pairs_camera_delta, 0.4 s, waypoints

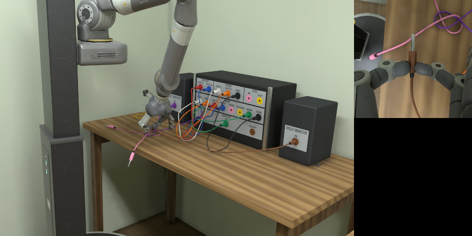R -115 46 1758, -27 73 63, 73 -27 63, 7, tips 0 -17 158, 30 103 173, 0 13 160, -30 95 176. Camera 599, 3 -96 -27

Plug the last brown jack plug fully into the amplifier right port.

position x=+3 y=-10 z=-7 rotation rx=+0.1 ry=-0.1 rz=+0.2 grip=-7 thumb thumb_x=+0 thumb_y=+19 thumb_z=-13 index index_x=+0 index_y=+2 index_z=-2 middle middle_x=+0 middle_y=-29 middle_z=-23 ring ring_x=+0 ring_y=-1 ring_z=+1
